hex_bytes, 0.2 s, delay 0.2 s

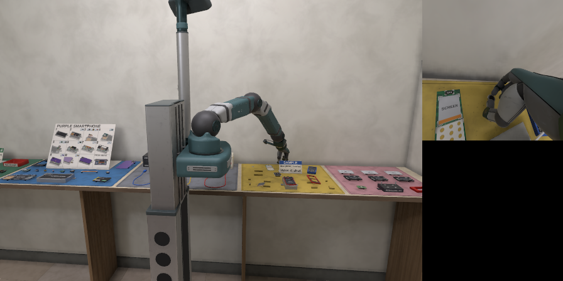R 435 531 1667, -7 99 9, 75 0 67, 5, tips 17 32 106, 18 61 108, 7 44 67. Base. Camera 1405, 0 22 98, 100 1 0

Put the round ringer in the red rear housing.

7317366B47EE800859F83800800800800800800800800800800800800
